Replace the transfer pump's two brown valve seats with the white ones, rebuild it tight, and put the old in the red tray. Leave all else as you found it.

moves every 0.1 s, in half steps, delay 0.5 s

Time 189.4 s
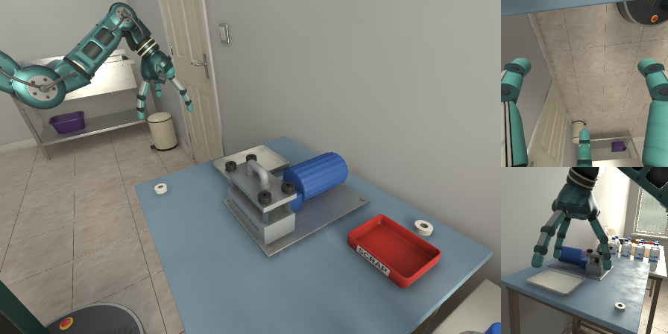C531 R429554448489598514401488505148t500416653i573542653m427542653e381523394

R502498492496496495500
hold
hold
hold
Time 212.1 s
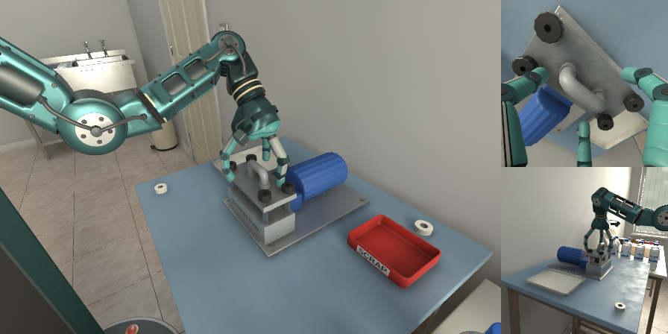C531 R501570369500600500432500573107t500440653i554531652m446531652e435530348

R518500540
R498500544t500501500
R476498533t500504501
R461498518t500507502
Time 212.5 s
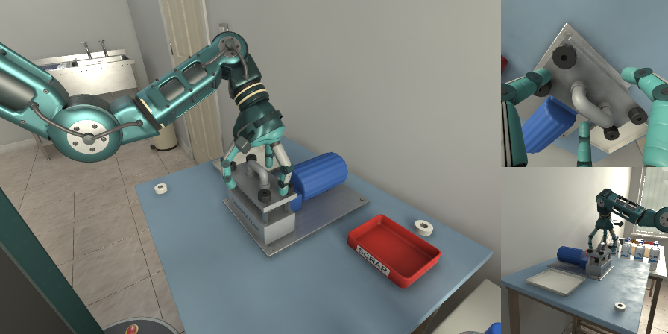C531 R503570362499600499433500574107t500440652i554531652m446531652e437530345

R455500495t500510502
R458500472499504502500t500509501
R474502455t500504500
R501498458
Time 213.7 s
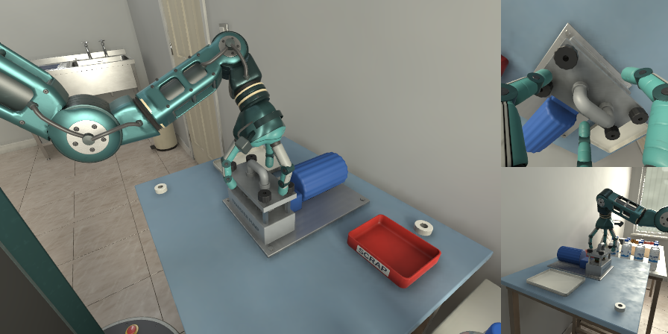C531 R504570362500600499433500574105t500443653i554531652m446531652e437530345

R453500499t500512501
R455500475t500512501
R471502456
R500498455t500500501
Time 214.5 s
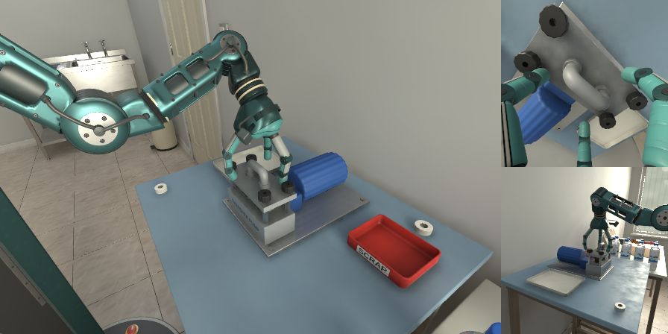C531 R501570370500600499431501572106t500441652i554531652m446531652e435530348

R516498539
R498500544
R477498536t500506501
R461500523t500509501
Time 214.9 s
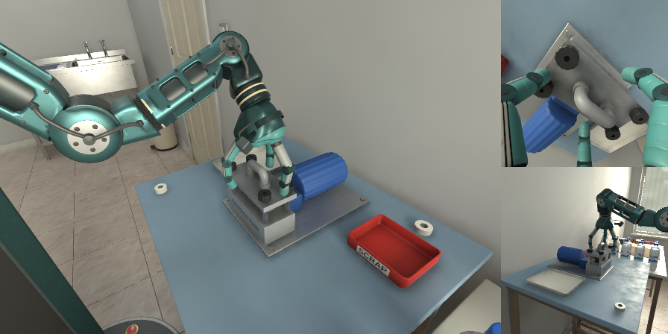C531 R504570362500600499433500574106t500441653i554531652m446531652e437530345

R453500500t500512501
R454500476t500512501
R471502456t500505500
R499498457t500501500
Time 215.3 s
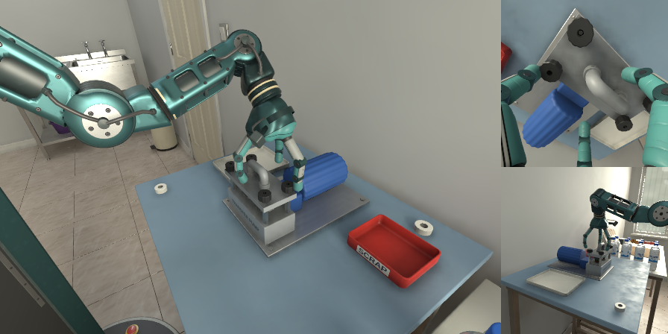C531 R508570369500600500432500574114t500430651i554531652m446531652e440526349

R524500470t500497500
R538504488t500496500
R538502508t500495500
R533498528t500495500
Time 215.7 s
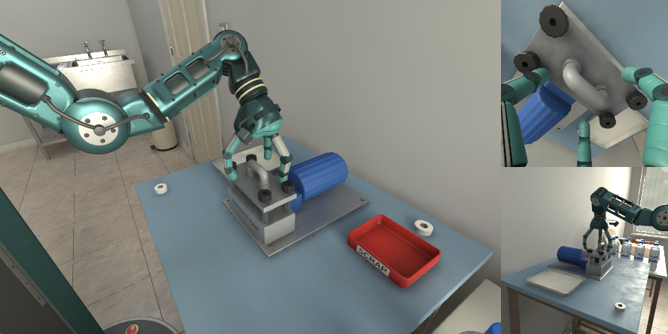C531 R501570370500600499431501572106t500441652i554531652m446531652e435530348

R516498539
R498500544
R476500537t500505501
R461500523t500508501
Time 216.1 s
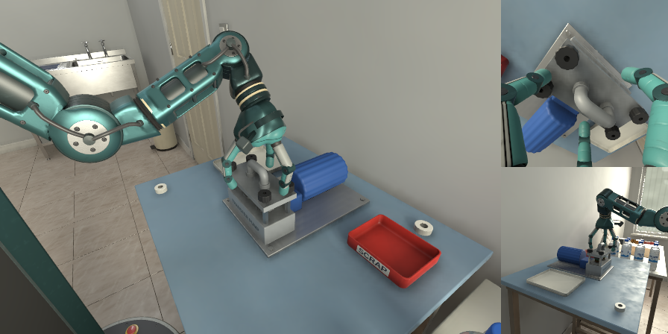C531 R504570362500600499433500574106t500441652i554531652m446531652e437530345

R453500499t500512501
R454500476t500513501
R469502455t500507500
R499498454t500501500
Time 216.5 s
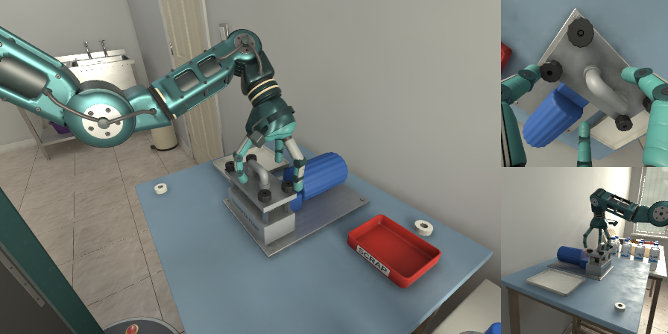C531 R509570368500600500433500574113t500430652i554531652m446531652e440526349

R524502467t500497500
R538504488t500495500
R537502510t500495500
R532498530t500496500
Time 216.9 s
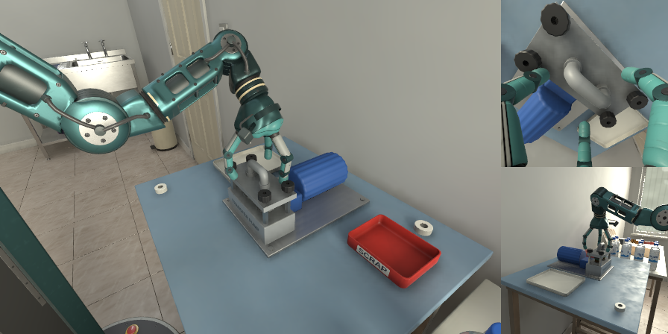C531 R502570370500600499431501572106t500441653i554531652m446531652e435530348

R516498539
R496498543
R476498539t500505500
R462500530t500508501
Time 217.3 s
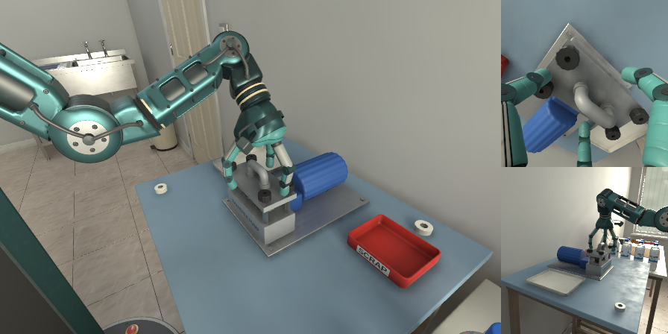C531 R504570362499600500433500574106t500441653i554531652m446531652e437530345

R464500518t500511501
Rt500509501
Rt500503500
Rt500499500
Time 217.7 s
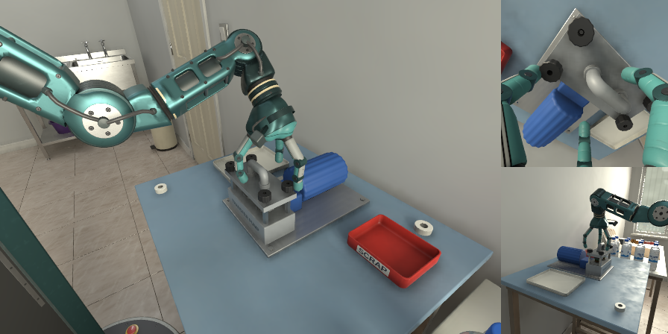C531 R509570368500600500433500574113t500431652i554531652m446531652e441526349

Rt500497500
hold
R499500502
R499500502
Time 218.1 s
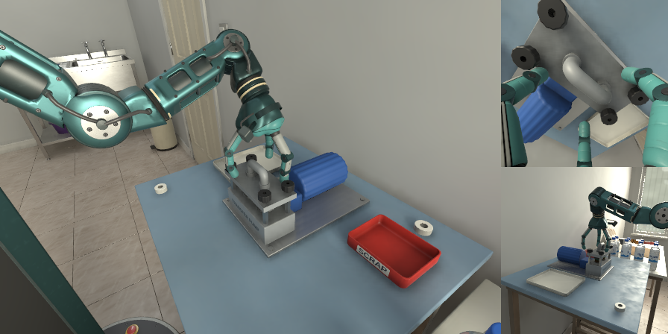C531 R503570373500600500432500573107t500439653i554531652m446531652e437527350

hold
hold
hold
R489500486
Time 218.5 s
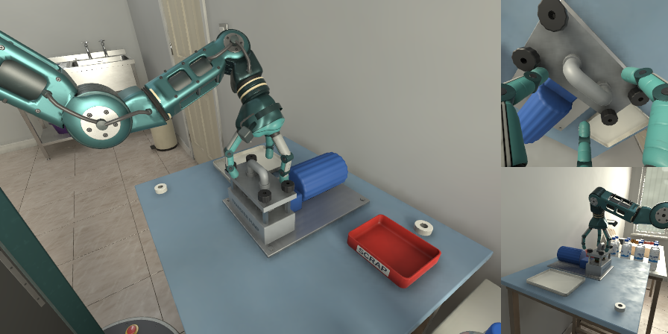C531 R504570372500600500432500573108t500438653i554531652m446531652e437527350

R481500472
R485500463
R500500460
R520500465t500495499
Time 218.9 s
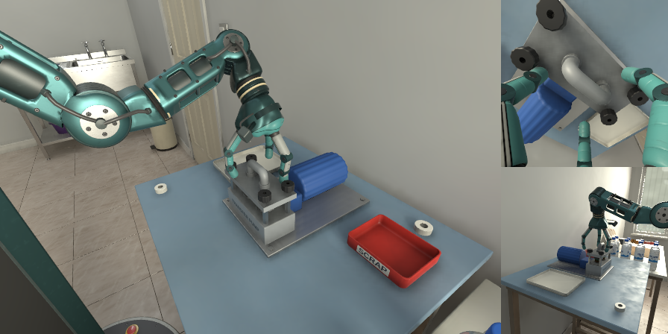C531 R503570372500600500432500573108t500438653i554531652m446531652e438527350

R534500477t500493499
R542500497t500491499
R544498516t500490499
R532500534
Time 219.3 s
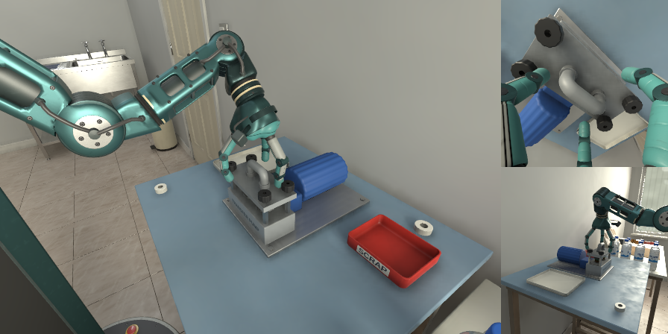C531 R501570368500600500432500573106t500441653i554531652m446531652e435530347

R510500541
R487498534t500502500
R473498522t500503501
R476500517t500506501
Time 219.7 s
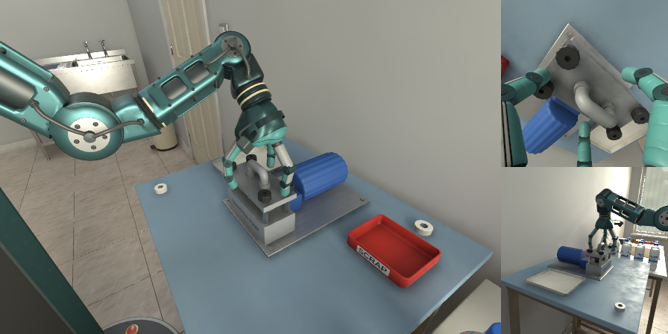C531 R505570362500600499433500575108t500438652i554531652m446531652e438529345

R483502511t500505501
R490498511t500503501
R495494509t500502500
R499484506
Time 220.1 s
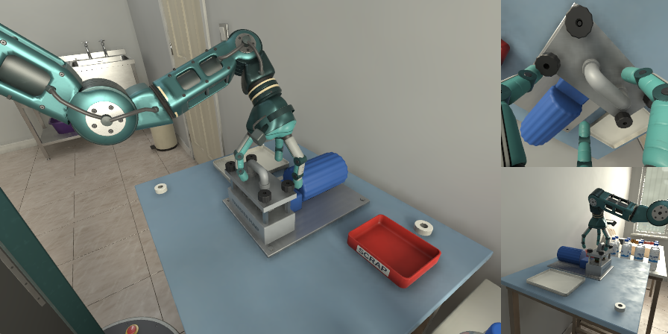C531 R508570370500600500432500574113t500431651i554531652m446531652e440525349

R498476504
R499482502t500499500
R500492500
hold
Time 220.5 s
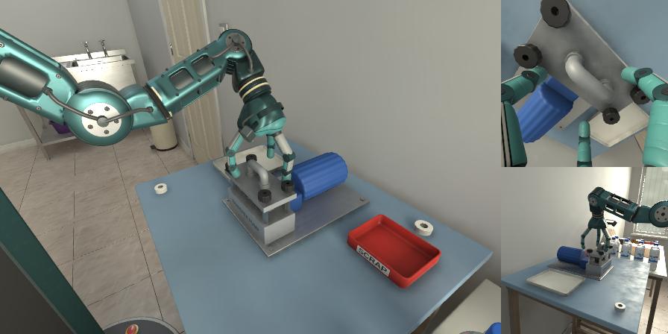C531 R504570373500600500432500573109t500437653i554531652m446531652e438526351

hold
hold
hold
R499500497
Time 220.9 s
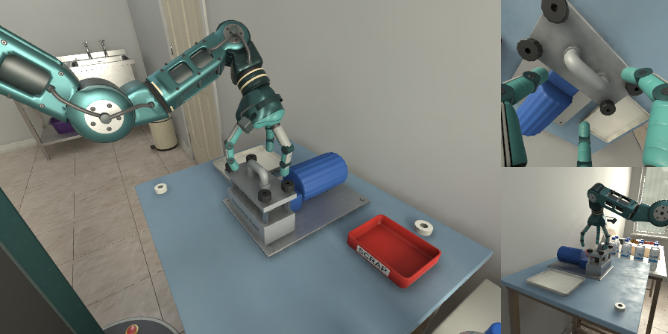C531 R504566374500600500432500573108t500438652i554531652m446531652e439525352

R497500496
hold
hold
hold
R497484501500498500500
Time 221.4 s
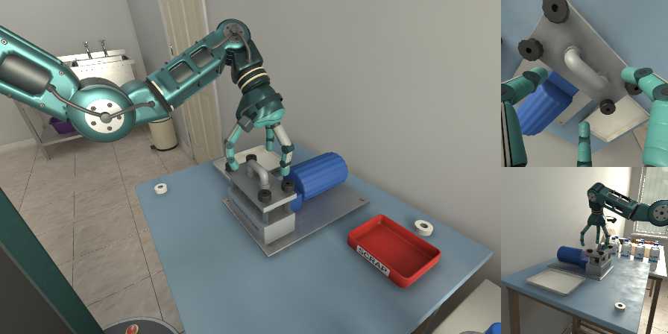C531 R504566374500600500432500573108t500437652i554531652m446531652e439525352

R493468505500496500500
R479468514500484500500
R466480523500474500500
R460492526500468500500
R460500529500468500500
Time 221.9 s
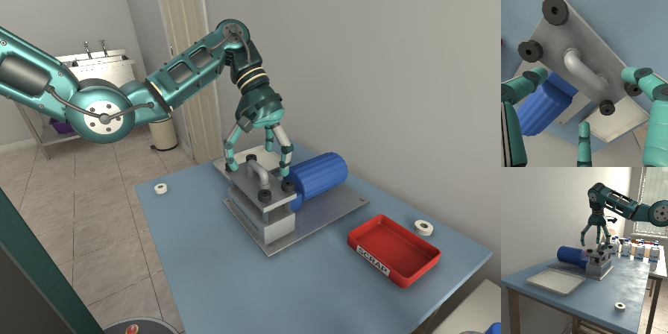C531 R504566374500600500432500573108t500437652i554531652m446531652e439526352

R459504528500468500500
R460506526500466500500
R461506527500466500500
R460506529502468501500
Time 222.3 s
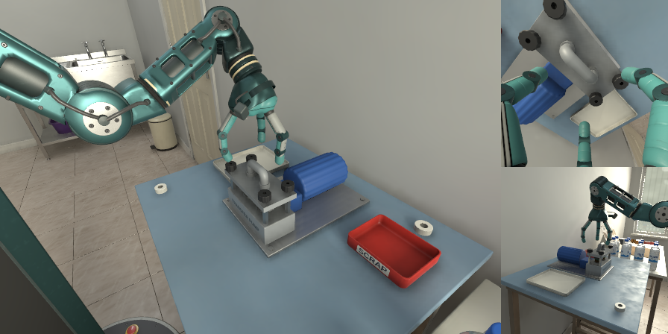C531 R499560377500600500424500565108t500437652i554531652m446531652e436527352

R459508528502468501500
R459512528499468502500
R462522526500470500500
R466530523500474500500
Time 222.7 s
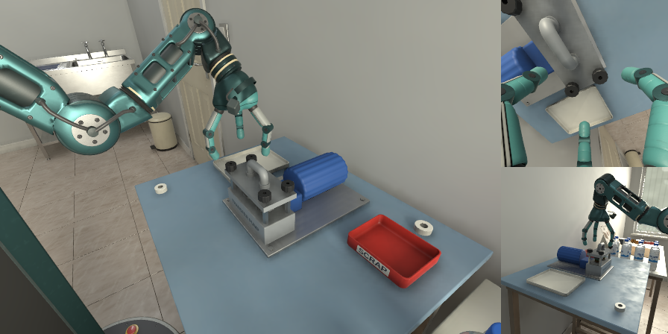C531 R491561383501600500410501544108t500437652i554531652m446531652e429532352

R479534514500484500500
R494532504502494501500
R497520492
R497506485500500500500
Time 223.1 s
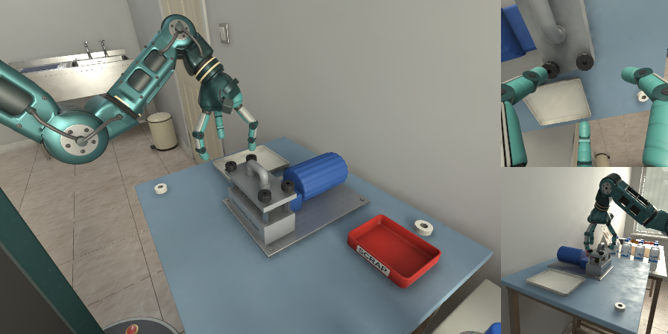C531 R481563389500600500402500521108t500437652i554531652m446531652e423535351

hold
R500500496
hold
R500500500
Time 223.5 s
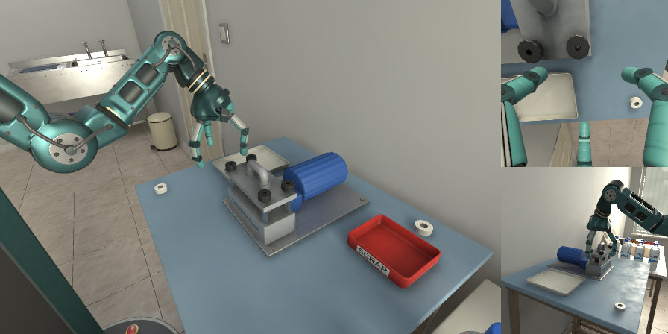C531 R477569392500600500400500508108t500437652i554531652m446531652e418538349

R501500498
R503498481
R506498462
R517500462
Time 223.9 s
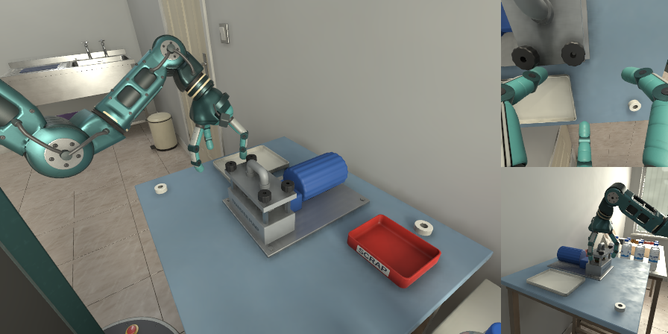C531 R476570390500600500400500508108t500437652i554531652m446531652e417539348

R530500473
R539498493
R540500514t500495500
R527500534
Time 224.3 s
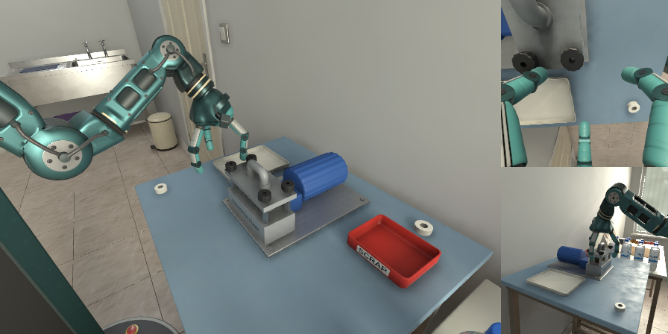C531 R477570388500600500400500507107t500439653i554531652m446531652e417539347

R509498545t500495499
R485498542
R468500531t500502500
R460500509t500505501
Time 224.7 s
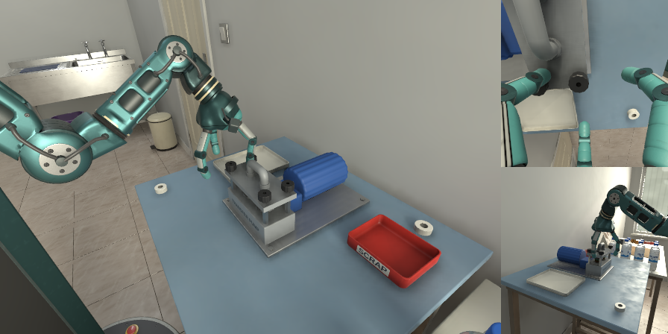C531 R483570383500600500400500508106t500441653i554531652m446531652e419539345

R460500486t500508501
R470500467t500511501
R486502452t500509501
R509502451
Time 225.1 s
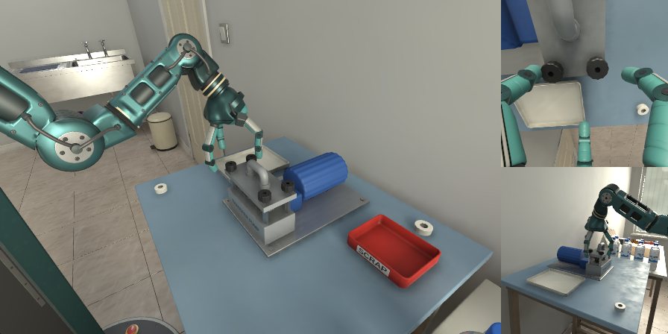C531 R484570390500600500400500508113t500431651i554531652m446531652e422536349

R529500470
R539500495t500498500
R537502516t500497500
R521500533t500496499
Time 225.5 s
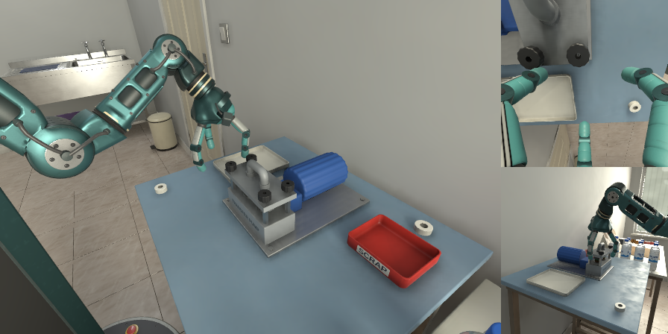C531 R477570389501600500400501506107t500440652i554531652m446531652e417539347

R507498544t500495499
R485500542
R468500531t500503500
R458500508t500506501
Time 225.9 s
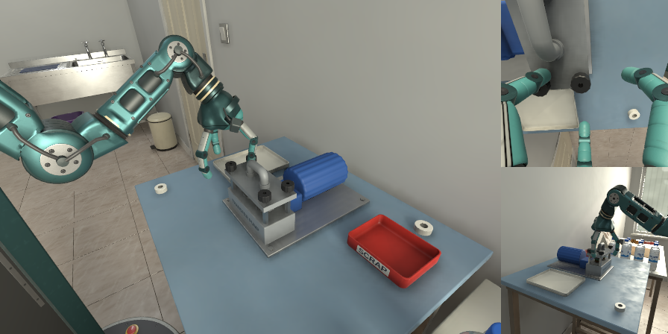C531 R483570383500600500400500508105t500442653i554531652m446531652e419539345

R457500487t500509501
R467502468t500510501
R486502452t500508501
R511502452
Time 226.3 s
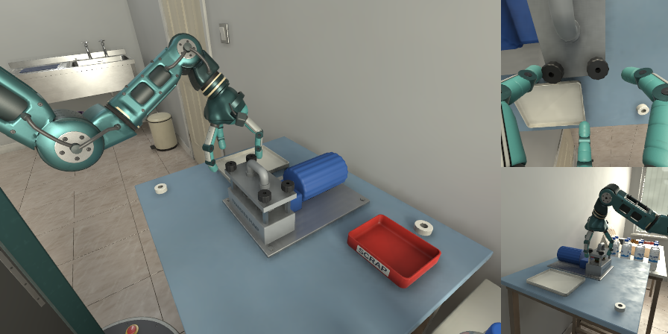C531 R484570390500600500400500508113t500431651i554531652m446531652e422536349

R529500470t500500501
R537500499t500497500
R536500518t500496500
R521500533
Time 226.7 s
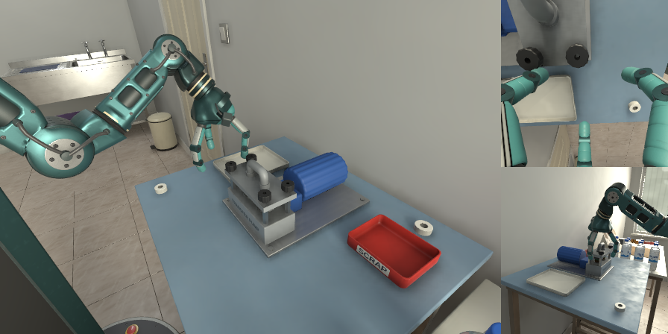C531 R477570388501600500400501506107t500440652i554531652m446531652e417539347

R507498544t500496499
R486500540
R467500530t500503500
R457500509t500506500
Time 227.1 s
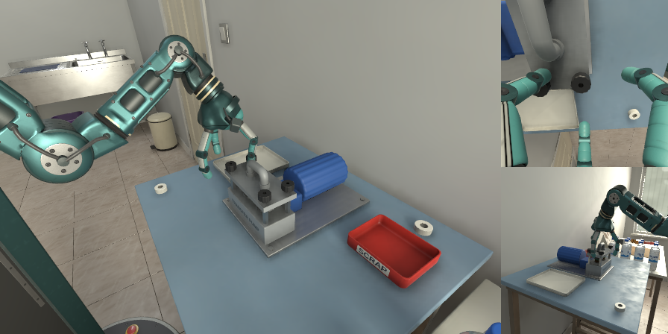C531 R483570383500600499400500508105t500442653i554531652m446531652e419539345

R456500489t500509501
R467500468t500511501
R486500452t500509501
R511502452
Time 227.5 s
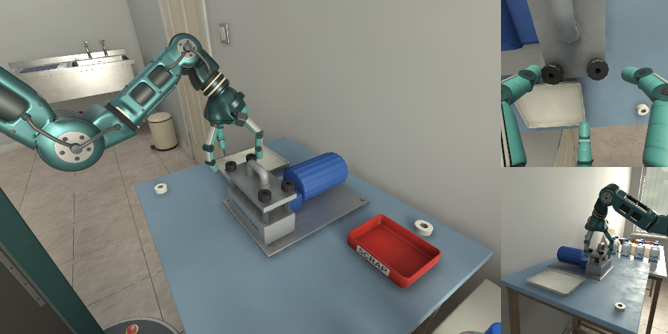C531 R484570390500600500400500508113t500431652i554531652m446531652e422536349

R529502470t500500501
R538502497t500497500
R536500518t500496500
R521498533t500495499
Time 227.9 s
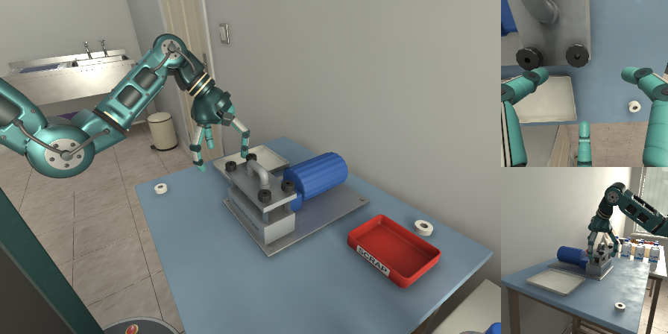C531 R477570388501600500400501506107t500440652i554531652m446531652e417539347

R505498543t500496499
R486500540
R468500531
R456500511t500506501
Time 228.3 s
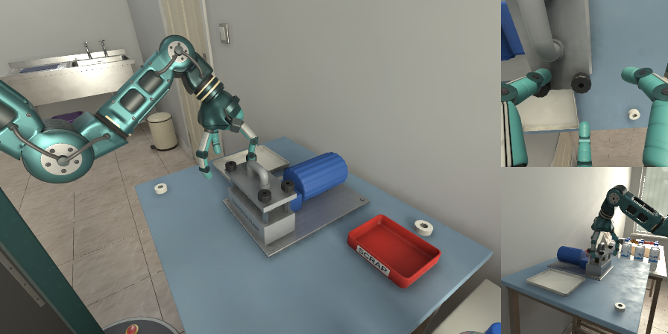C531 R483570383500600499400500508105t500442653i554531652m446531652e419539345

R456500489t500509501
R467500468t500511501
R486500452t500508501
R510502454
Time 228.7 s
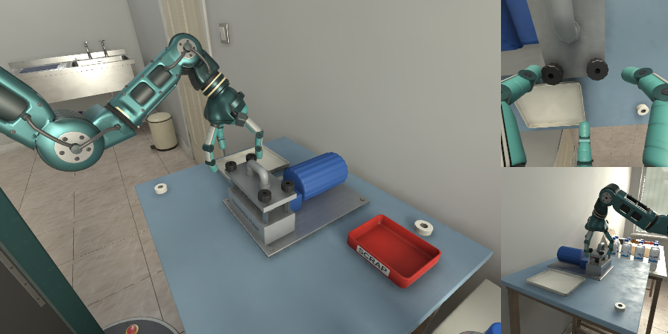C531 R484570390500600500400500508113t500431651i554531652m446531652e422536349

R529502470t500500501
R538502497t500497500
R536500518t500496500
R521498533t500495499
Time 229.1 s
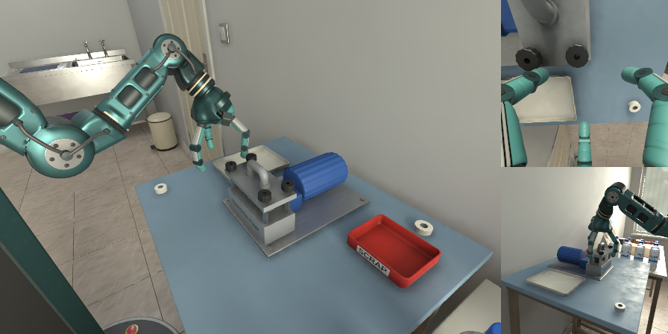C531 R477570388501600500400501506107t500440652i554531652m446531652e417539347

R507498544t500496499
R486500540
R466500532
R455500513t500506501
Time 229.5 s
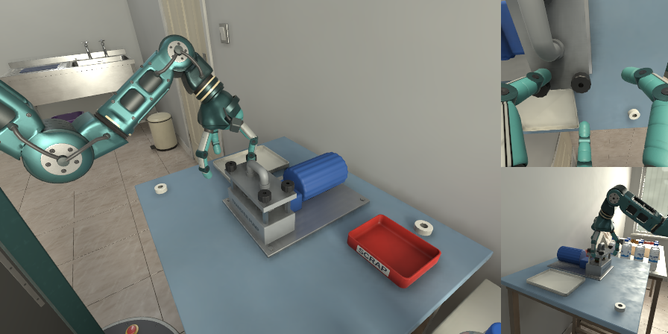C531 R483570383500600499400500508105t500442653i554531652m446531652e419539345

R451500495t500509501
R464500486t500510501
Rt500506501
Rt500501500
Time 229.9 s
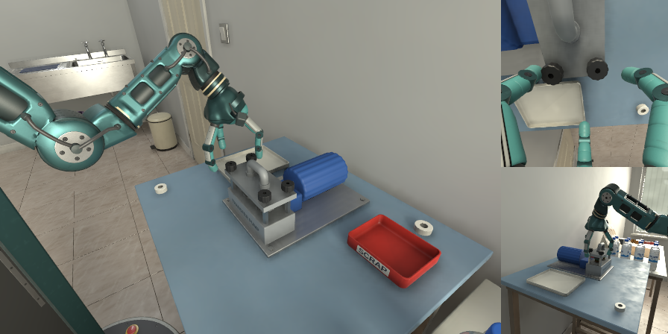C531 R484570390500600500400500508113t500431651i554531652m446531652e422536349

Rt500498500
hold
hold
hold
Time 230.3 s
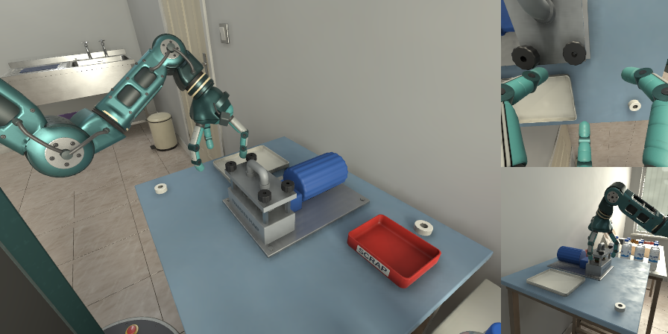C531 R476570390501600500400501507107t500439652i554531652m446531652e417539348

R497500501
R499500502
hold
hold
